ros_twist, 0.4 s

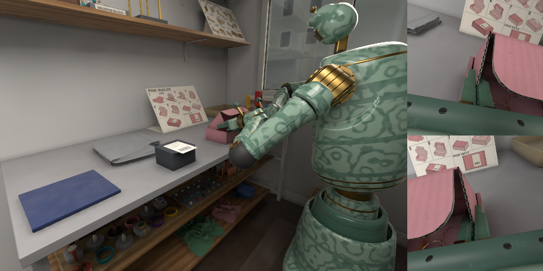R 572 -66 87, 95 -3 -31, -3 -100 0, 2. L 572 130 89, 95 -1 -30, 0 -100 3, 2. Base. Camera 9 909 338, 63 -72 -30, -76 -65 -2

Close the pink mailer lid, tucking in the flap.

right_twist: {linear: {x: 0.001, y: 0.000, z: 0.001}, angular: {x: 0.01, y: 0.00, z: -0.01}}
right_gripper: {position: 0.068}
left_twist: {linear: {x: 0.000, y: 0.000, z: 0.000}, angular: {x: 0.00, y: 0.00, z: 0.00}}
left_gripper: {position: 0.000}
cmd_vel: {linear: {x: 0.000, y: 0.000}, angular: {z: 0.000}}
